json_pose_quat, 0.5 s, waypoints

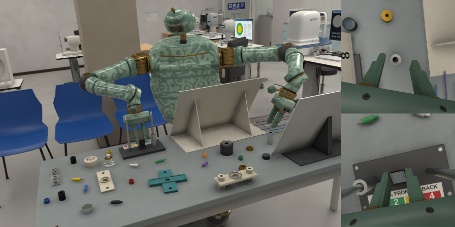R 546 -225 53, 40 15 -90, 33 -94 -1, 25. L 554 342 99, 1 -43 -90, -100 -4 0, 43. Base. Camera 1747 -71 603, -94 -1 -34, 1 100 -7
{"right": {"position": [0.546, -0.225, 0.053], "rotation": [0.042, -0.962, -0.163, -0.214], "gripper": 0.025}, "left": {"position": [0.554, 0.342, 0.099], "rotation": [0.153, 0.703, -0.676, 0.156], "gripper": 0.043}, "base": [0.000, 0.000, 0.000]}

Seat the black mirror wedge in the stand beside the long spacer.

{"right": {"position": [0.546, -0.225, 0.039], "rotation": [0.041, -0.963, -0.159, -0.215], "gripper": 0.000}, "left": {"position": [0.553, 0.342, 0.099]}, "base": [0.000, 0.000, -0.001]}
